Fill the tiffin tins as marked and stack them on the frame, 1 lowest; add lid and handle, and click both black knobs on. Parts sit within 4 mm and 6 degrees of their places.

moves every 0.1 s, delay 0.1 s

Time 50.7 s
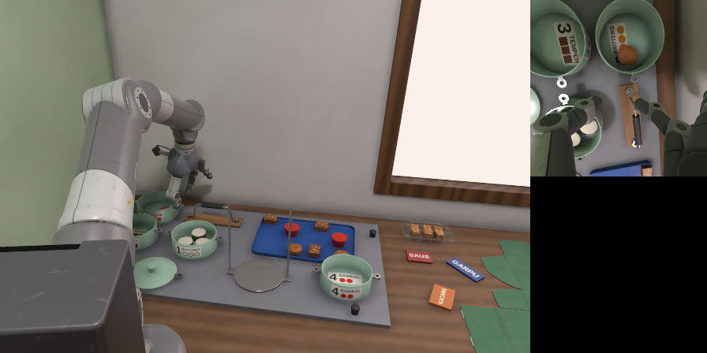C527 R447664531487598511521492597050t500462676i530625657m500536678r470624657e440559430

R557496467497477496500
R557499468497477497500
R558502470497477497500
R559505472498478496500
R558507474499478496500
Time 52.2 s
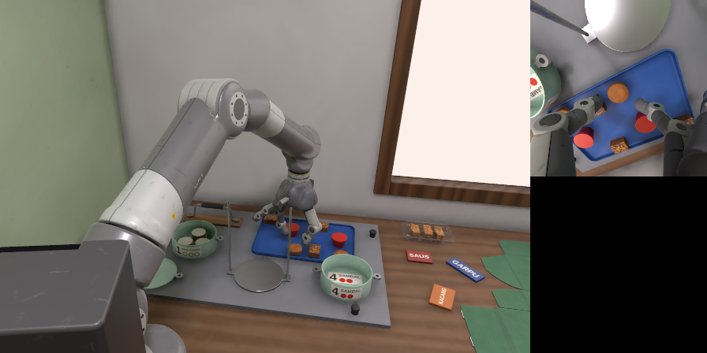C527 R525675501499600500425500566051t500462676i530625657m500536678r470624657e480559424

hold
hold
hold
R500512499
R500523500
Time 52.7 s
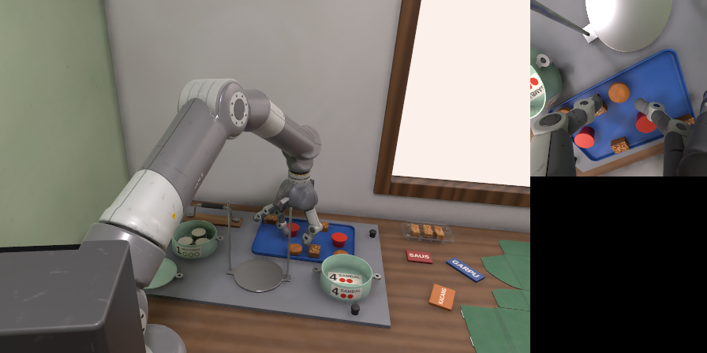C527 R525679501500600500425500567051t500462676i530625657m500536678r470624657e480560425

R500524499
R499516499
R496508501
R494503505
R492500506
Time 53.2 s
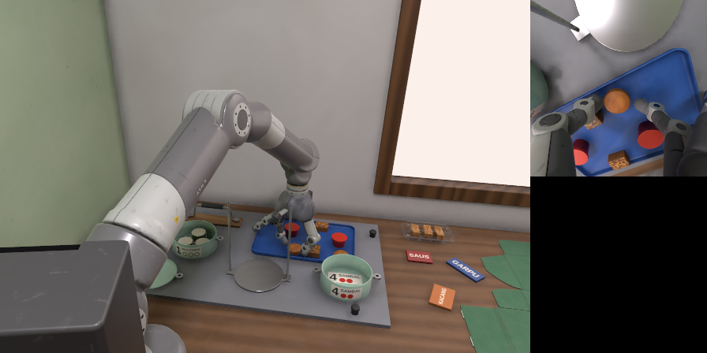C527 R523685503500600500425500567051t500462676i530625657m500536678r470624657e480565427

R493500504
R496500502
R499498499
R502490497
R504482495
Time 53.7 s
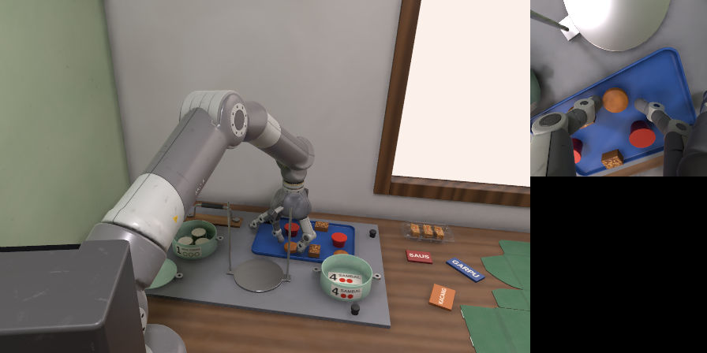C527 R522682504500600500425500567051t500462676i530625657m500536678r470624657e479564427

R503486496
hold
hold
hold
hold
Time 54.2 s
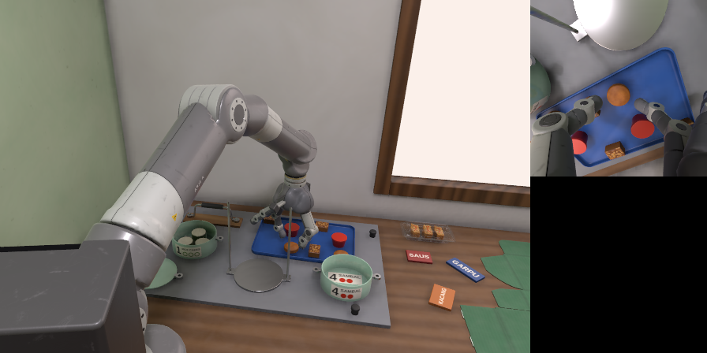C527 R523679504500600500425500567051t500462676i530625657m500536678r470624657e479562426

R499509498
R499517498
R500517497
R500511498
R500506498501499500500
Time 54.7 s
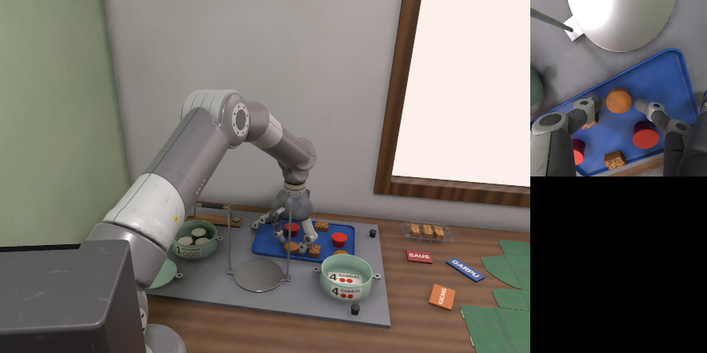C527 R522686503500600500425500566051t500462676i530625657m500536678r470624657e480565427

hold
hold
Rt500504500m500496500
R499501499t500512500m500488500
Rt500508500m500492500
Rt500501500i500498502m500498500r500499501
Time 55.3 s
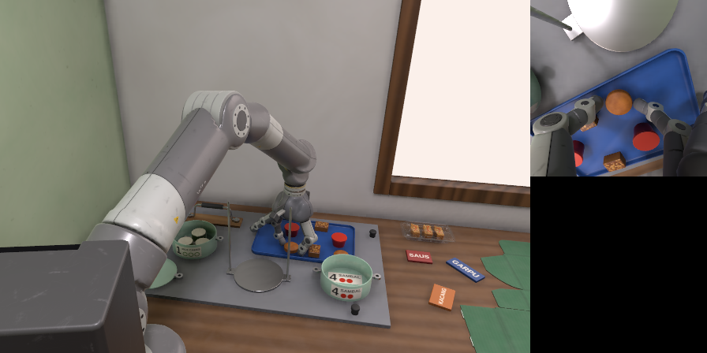C527 R522686503500600500425500566037t500469676i530625657m500529678r470624657e480565427

Rt500502499i500497503m500498499r500498502
Rr500497503
Rt500502500i500499501
Rr500498502
hold
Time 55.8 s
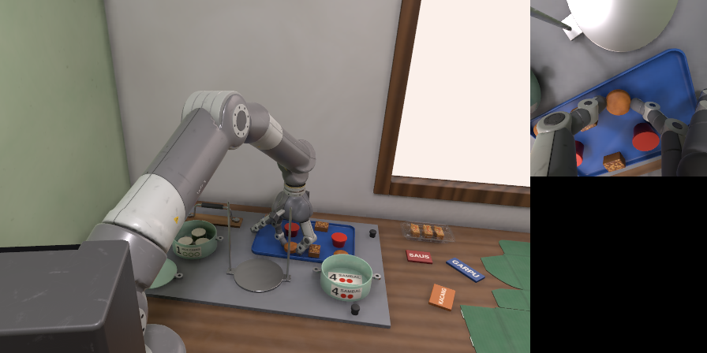C527 R522686503500600500425500566037t500469676i530622659m500529678r470622659e480565427

Rr500499501
hold
hold
hold
R500499498
R500490498
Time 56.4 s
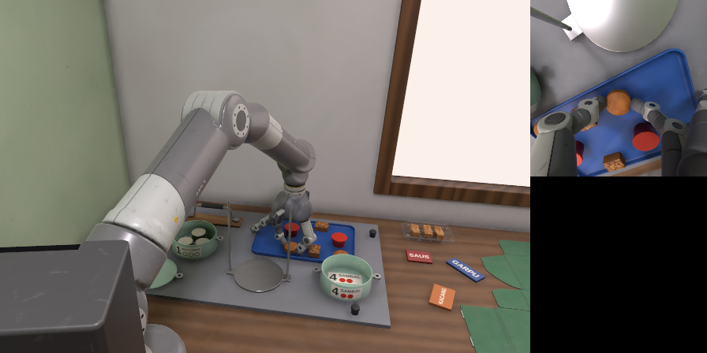C527 R522686503500600500425500566037t500469676i530622659m500529678r470621661e480565427

R498479500
R485473507502498499500
R470475514503495498500
R458481520504493498500
R451486524504492498500
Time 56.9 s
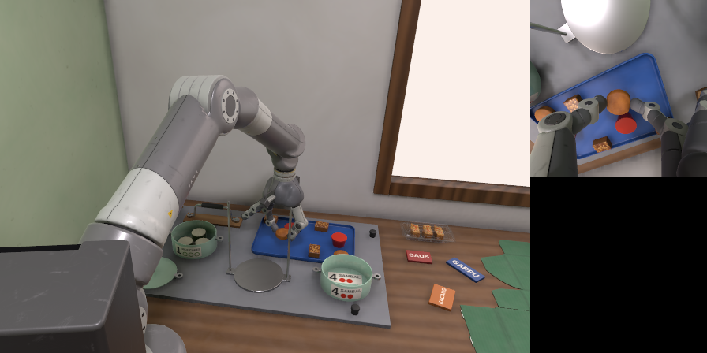C527 R508673510502600505420498560036t500469676i530622659m500529678r470621661e473556425

R447489526505491498500
R446490526505491498500
R447492524505491498500
R447493525506491499500e473507510
R446494525506491499500
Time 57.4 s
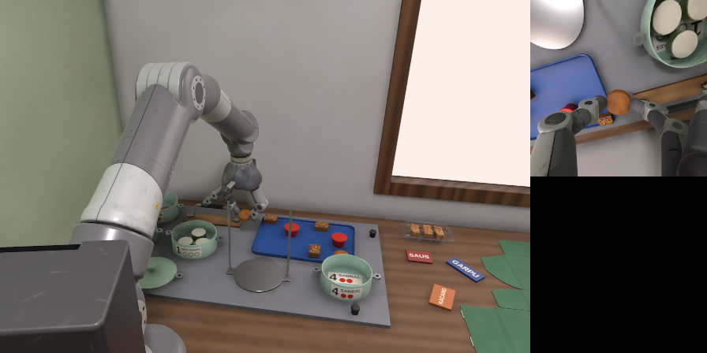C527 R478668525503599515411496545036t500469676i530622659m500529678r470621661e458552426

R446495524506491499500
R447497524506491499500
R447498525506491499500
R447498526506491500500
R448499525506491500500
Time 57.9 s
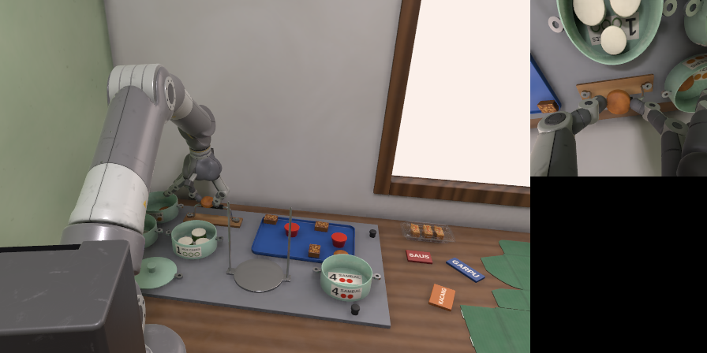C527 R448666539501597526404493528036t500469676i530622659m500528678r470621661e446555429

R449501526506491500500
R448503527506491500500
R448506527506491500500
R451510525506491501500
R460518521506492501500
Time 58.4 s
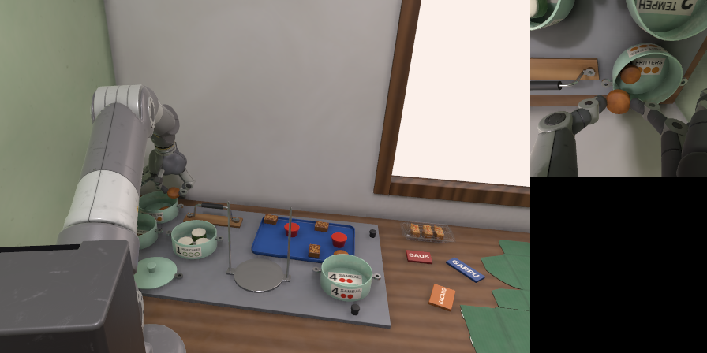C527 R422669553496594534401491512036t500469676i530622659m500528678r470621661e435568434

R471526515505493501500
R485528507
R496524501502499500500m500498500
R501513498t500499500m500499500r500501499
R501504497t500497500i500501499m500503500r500503497
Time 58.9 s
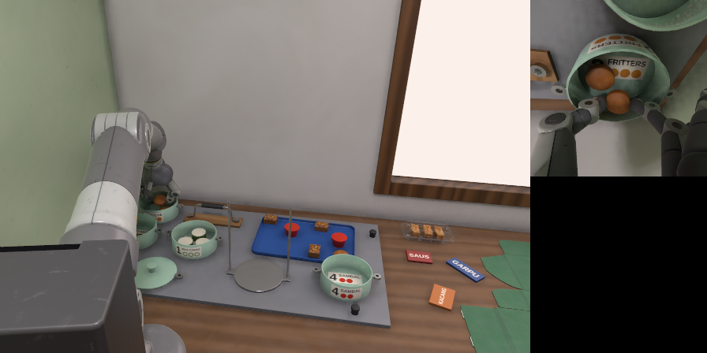C527 R413681557494592538401491506036t500469676i530623659m500528678r470621660e432580438

R501500497t500495500i500502498m500506500r500504496
Rt500495500
Rt500497500i500503497
hold
Rt500499500
hold
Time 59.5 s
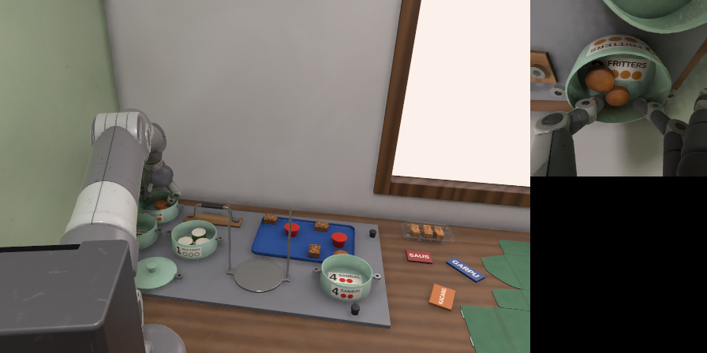C527 R414681557493592538401491506047t500464676i530622659m500534678r470625657e432579438

hold
R502485497t500497500m500502500
R507471495t500496500
R522468487t500498500
R538476478
R550484474
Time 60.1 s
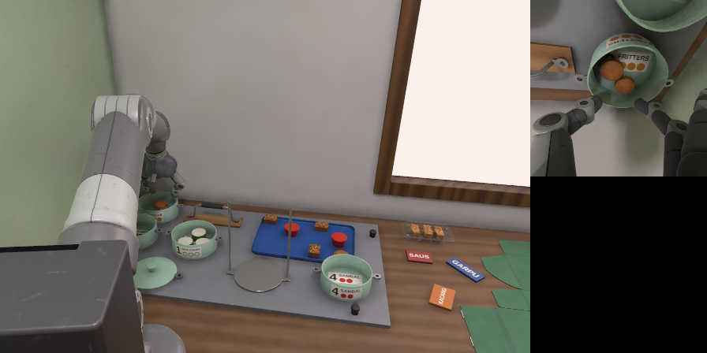C527 R426668552494592538401491506051t500462676i530622659m500536678r470625657e438565433

R554490472
R555494471497501500500e527486493
R554495472495501500500e524493495
R554496472494502499500
R556497473493503499500
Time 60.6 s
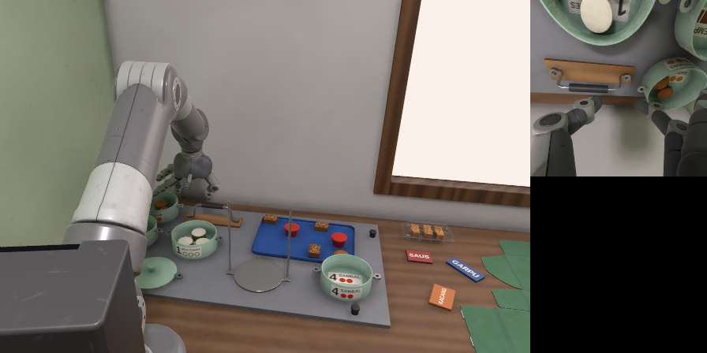C527 R453665539495594534401492508051t500462676i530622659m500536678r470625657e454551426

R556499473492502499500
R556501473492502500500
R555502473493503500500
R556503474493503499500
R556505474493502499500
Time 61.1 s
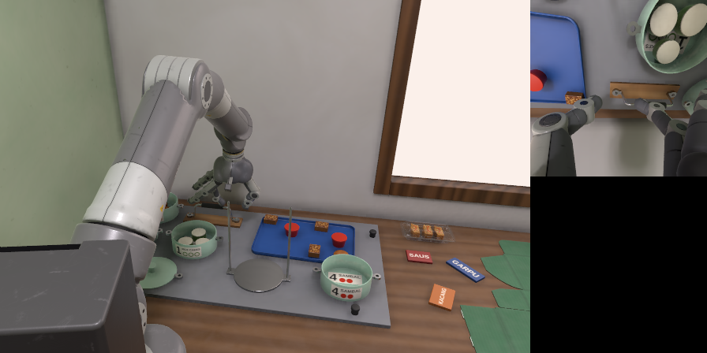C527 R485665525497598521401494513051t500462676i530622659m500536678r470625657e468550423

R556507474493502499500
R556508474493502499500
R555508475493502499500
R555508474493502499500
R554508474493502499500
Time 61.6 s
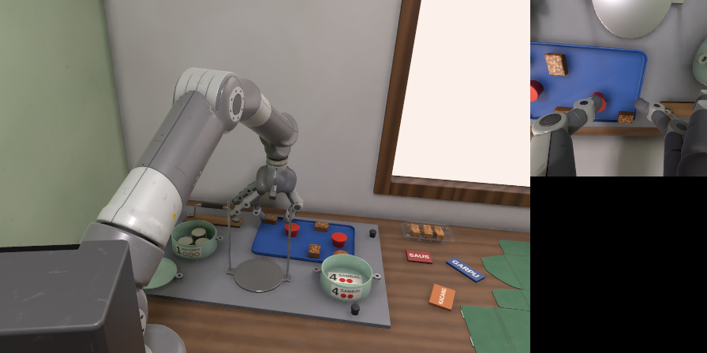C527 R519670510499600507402498518051t500462676i530622659m500536678r470625657e481556422

R552509474493502500500
R547510476494502500500
R536511481
R524511486
R511508492
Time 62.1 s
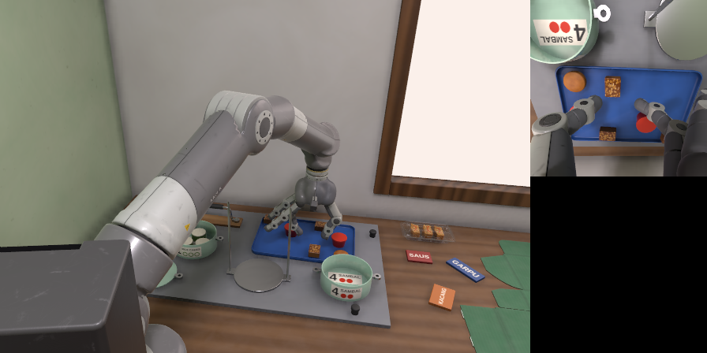C527 R539675501499600500402499520051t500462676i530622659m500536678r470625657e492565421

R503503497500500499500
hold
hold
hold
hold
Rt500505500i500503497m500495500
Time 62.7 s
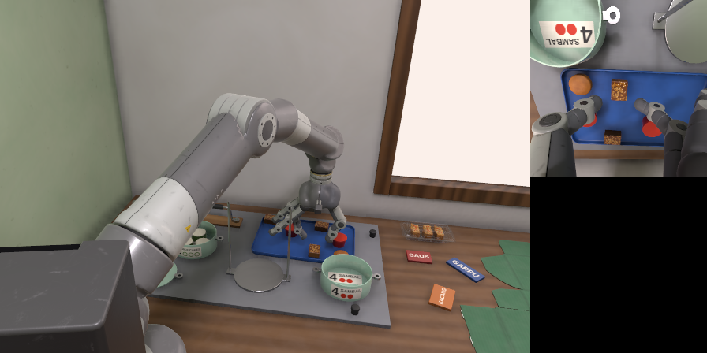C527 R540675501500600500402500520051t500462676i530622659m500536678r470625657e492565421

hold
Rt500505500m500495500
Rt500501500i500503498m500499500r500499501
Rt500501500i500502498m500499500r500498502
Rt500501500i500502498m500499500r500500501
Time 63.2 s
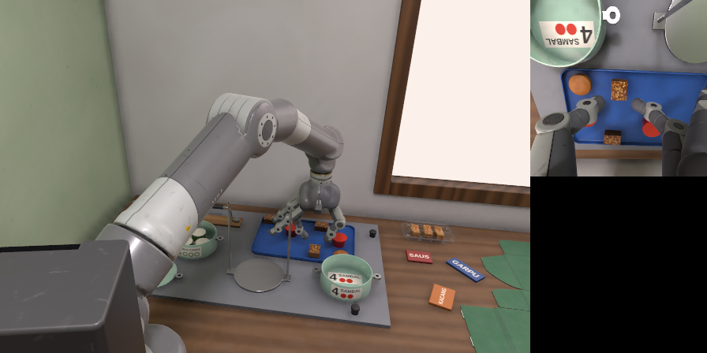C527 R539675501500600500402500520042t500466676i530623659m500531678r470624657e492565421

R499508499i500499500r500499502
R499520499500499500500i500498501m500499500r500498502
R500526499t500501500i500501499m500499500r500499500
R500522499i500501500m500499500
R500514498i500503498r500504497
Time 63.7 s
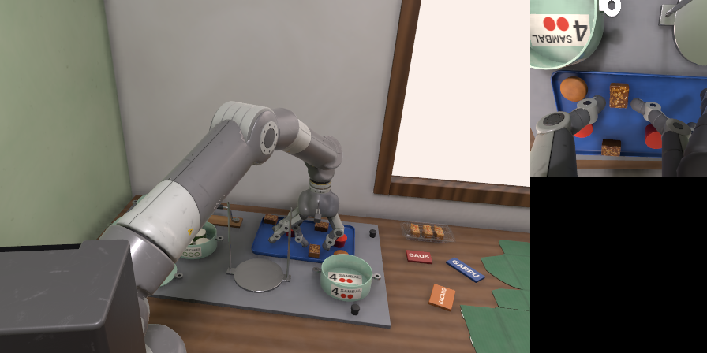C527 R539684501500600499402500519039t500467676i530624658m500530678r470619662e493571423

Rt500501500r500503497
Rr500505496
Ri500501499r500503497
Rt500508500m500492500
Rt500501500i500501499m500499500r500501499
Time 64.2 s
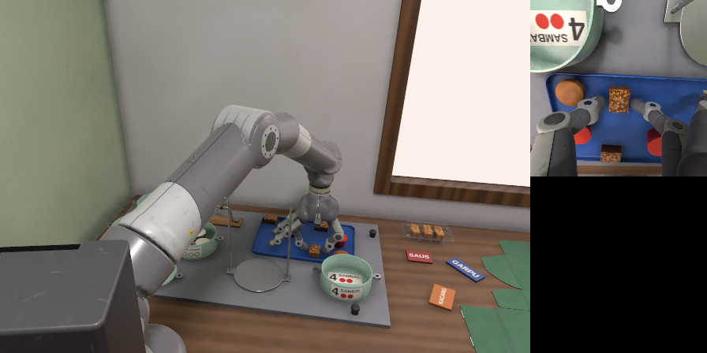C527 R540686501500600500402500519033t500471676i530623658m500526678r470624657e494571423

Rt500501500i500500499m500499500r500498501
Rt500505500i500501499m500495500r500501500
Rt500505500i500502498m500495500
Rt500505500
Rt500505500m500495500
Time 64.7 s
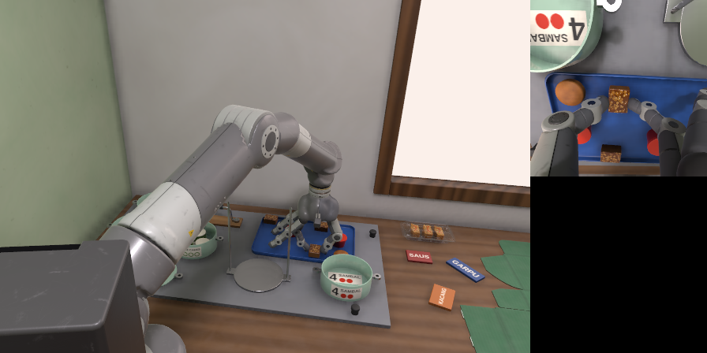C527 R540686501500600500402500519026t500474676i530621660m500523678r470625656e494571423

Rt500501500m500499500
Rt500502499i500503498m500498499r500498502
Rt500502499i500502498m500497499r500497503
Ri500501499r500496503
R499501499i500499501r500497503
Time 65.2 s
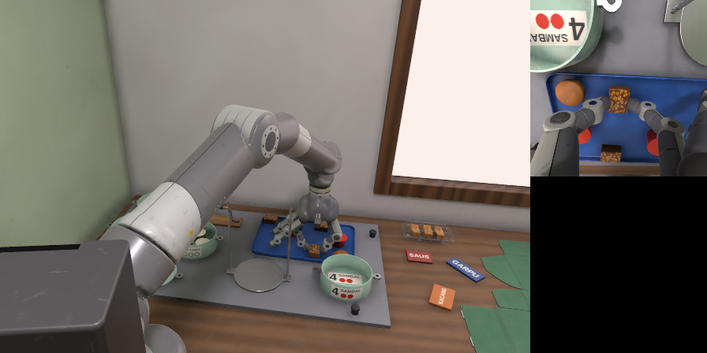C527 R540686501500600500402500519023t500476676i530623659m500522678r470622660e494571423

Ri500498502
Rr500499501
R500501498i500500499r500500499
Ri500501499r500501499
Rr500500499
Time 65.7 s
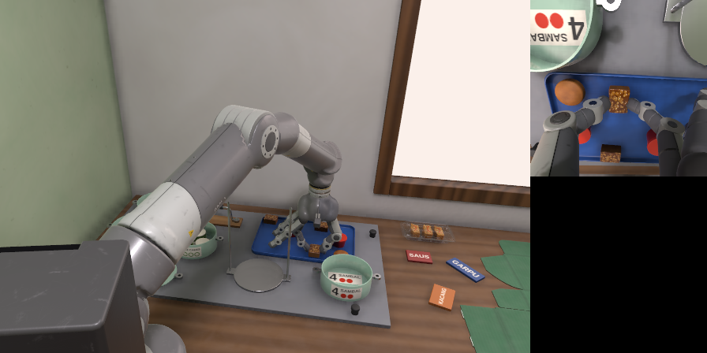C527 R539686501500600500402500519023t500476676i530619662m500522678r470622659e494571423

Rr500499501
R500499498
R499490498
R497479499
R483474501500496500500
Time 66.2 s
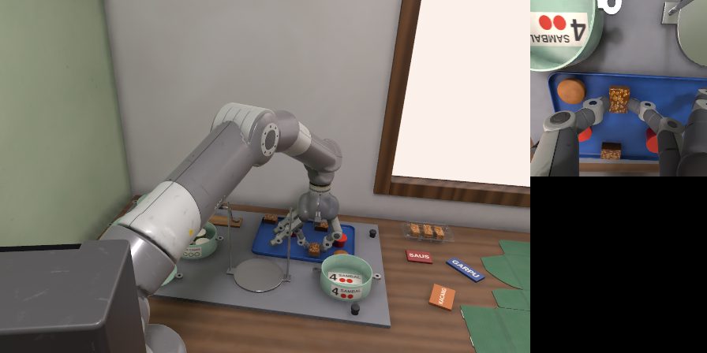C527 R539681501500600500402500519023t500476676i530620661m500522678r470620661e493568423

R466476502499492500500e478486507
R452481504497490500500
R443486505497489501500
R441490505497488501500
R441491505497487500500
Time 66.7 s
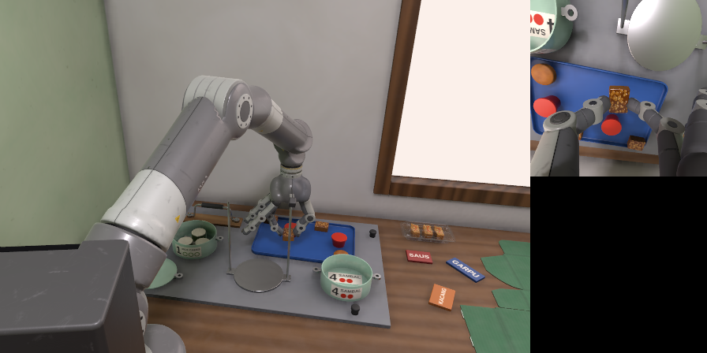C527 R513672503500600496400500499023t500476676i530620661m500522678r470620661e479556423

R439493506497487500500
R439494505497488500500
R441494505497488500500
R440495506497488500500
R440496506497488500500
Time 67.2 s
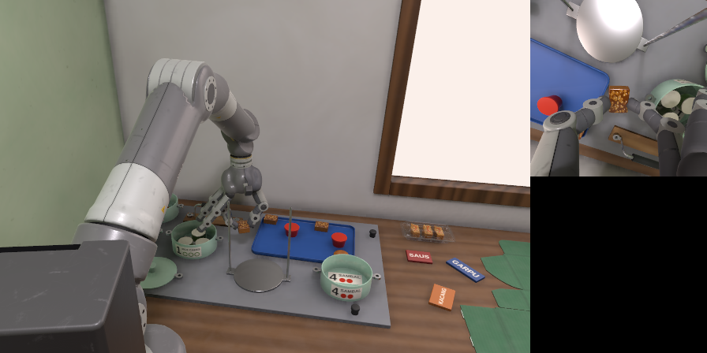C527 R480668506503600491403500475023t500476676i530620661m500522678r470620661e464551424

R440497505497487499500
R440498505497487499500
R440499505497488499500
R440500505497488499500
R440501505498487499500
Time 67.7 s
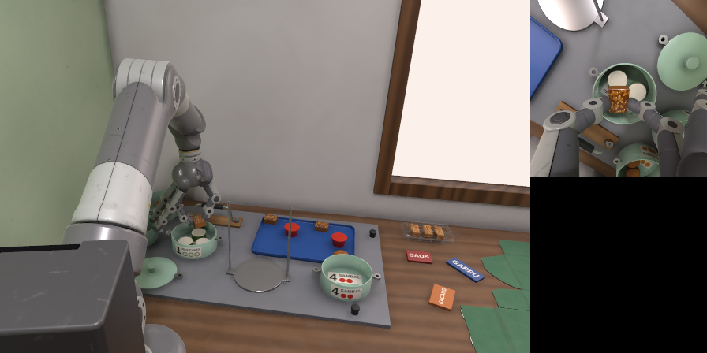C527 R447667509507599487412500453023t500476676i530620661m500522678r470620661e448553427

R440502505498487499500
R440503505498488499500
R443504505498489499500
R448504504498489499500
R460506502499491499500
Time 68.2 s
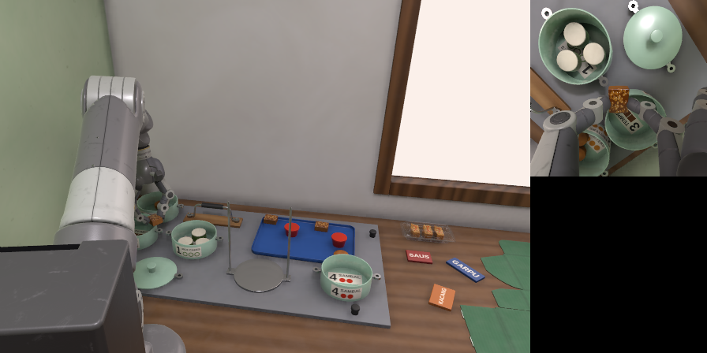C527 R412668512514598485426500432023t500476676i530620661m500522678r470620661e431563431

R473508501500494500500
R487505499
R497502498500500500500
R500500498500500500500
hold
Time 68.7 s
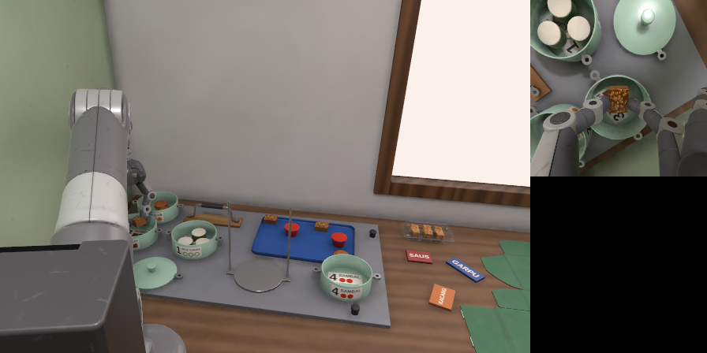C527 R407670512515598485429500430023t500476676i530620661m500522678r470620661e426567432

R501503498
R502516498
R502531497
R502533497
R501526498i500503497
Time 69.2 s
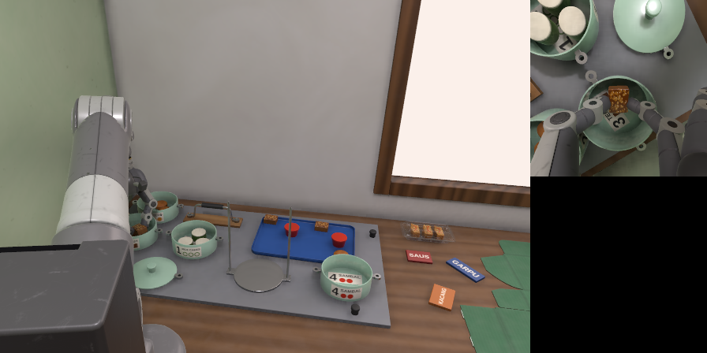C527 R408682512515598485429500430023t500476676i530620661m500522678r470620661e426572434

R501513498t500499500i500504497m500500499r500501499
Rt500496500i500505496m500503500r500503497
Rt500494500m500505500r500505496
Rm500505500
hold
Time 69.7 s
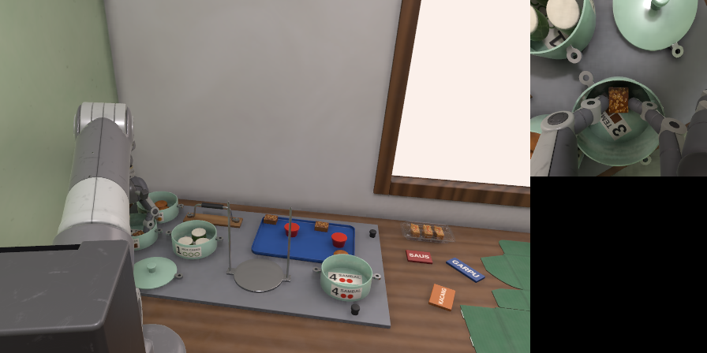C527 R408684512514598485429500430033t500471676i530623659m500527678r470625657e426573435

Ri500502498
hold
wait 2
R500486498t500498500i500503497m500503500
R503471498501501500500t500496500m500506500
R516466499502505501500t500492500m500509500
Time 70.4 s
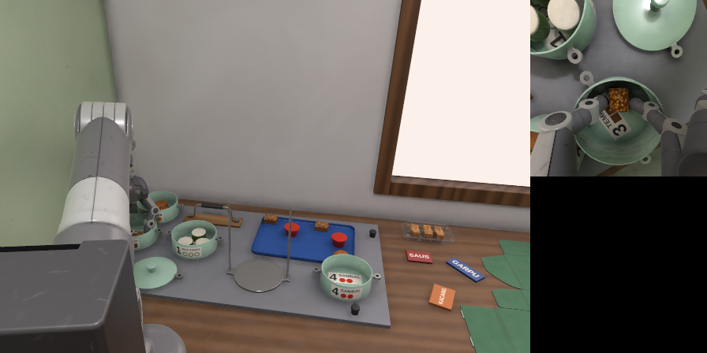C527 R408680512514598485429500430037t500469676i530623659m500529678r470625657e427569433

R532471499502510502500m500507500
R547475501503514503500m500504500
R555478501505516504500e529485496
R558481501505517504500
R558484501505517503500
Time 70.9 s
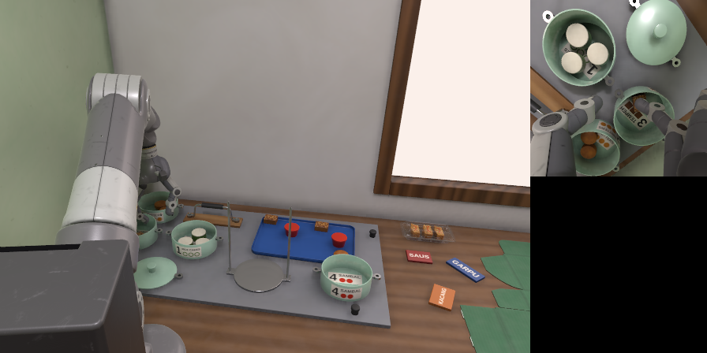C527 R430665514506599490414500448052t500462676i530622659m500537678r470625657e441555428

R560488502505517502500
R561492501506517502500
R560495501506517502500
R560497501506517501500
R560500502506517500500
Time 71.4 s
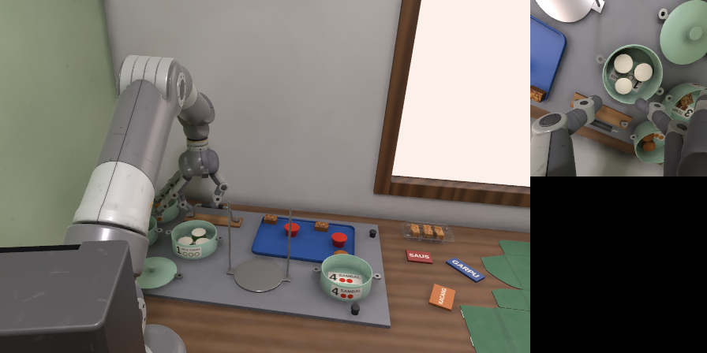C527 R462660517500600499402500479052t500462676i530622659m500537678r470625657e458549424

R560503502506517500500
R560506501507517500500
R559509501507517500500
R558513501506517499500
R557516502506517498500
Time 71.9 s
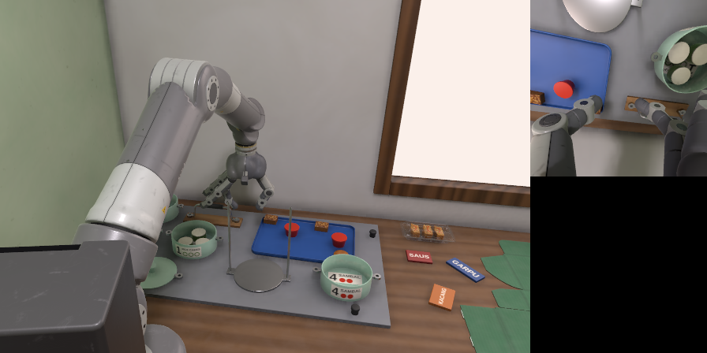C527 R499663520501599511401500515052t500462676i530622659m500537678r470625657e471553423

R553517501506516498500
R548517501506515498500
R537518500505511498500
R524516500503507498500
R511509500502503499500
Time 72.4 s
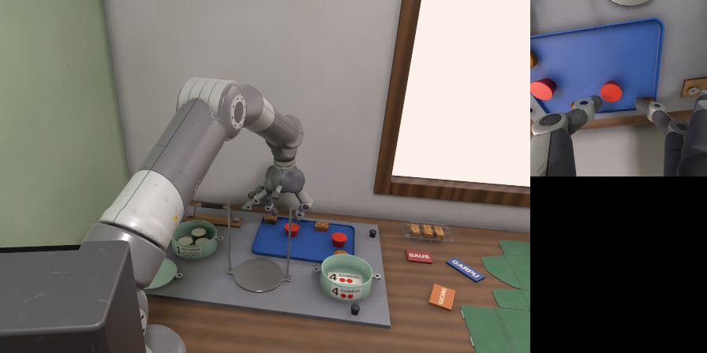C527 R521672522507598518408500538052t500462676i530622659m500537678r470625657e480561425

hold
hold
R499500498
hold
hold
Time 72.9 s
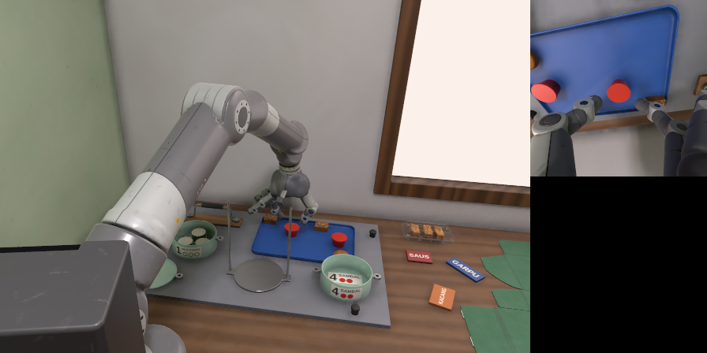C527 R523673522508598519408500539052t500462676i530622659m500537678r470625657e481561425

R500507498500496500500
R500515498500493500500
R501520499500493500500
R500519499500495500500
R499516498
